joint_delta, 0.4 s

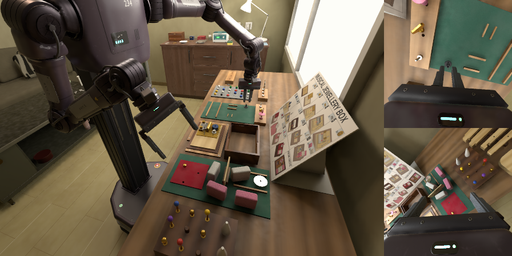R joints -16 4 -9 138 9 -88 28, 439 -181 231, 56 7 -82, -36 -88 -32, 110. L joints 84 60 -119 74 -56 6 -143, 475 458 56, 0 0 -100, -93 -36 0, 18. Torso joints 782. Base. Camera 674 -489 550, -42 69 -59, 87 49 -5

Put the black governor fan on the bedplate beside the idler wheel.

R500501500500500500501500 L488494499491513499500500 B500500500
